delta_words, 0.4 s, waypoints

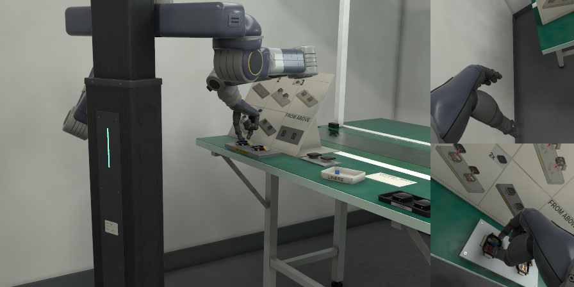R 104 365 1856, 0 100 0, 87 0 50, 8, tips 15 30 124, 16 62 125, 6 44 74, -10 40 66, -22 39 59. L -279 271 1998, 0 100 0, -58 0 -81, 96, tips 15 12 123, 21 -106 124, 4 -106 125, -13 -107 122, -28 -104 102. Base. Camera 411, 0 21 98, 100 0 0

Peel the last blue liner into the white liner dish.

R down 6 tipaway 0 close 1t500500500i500500500m500500500r500500500l501500500 L near 1 tipaway 0 B500500500
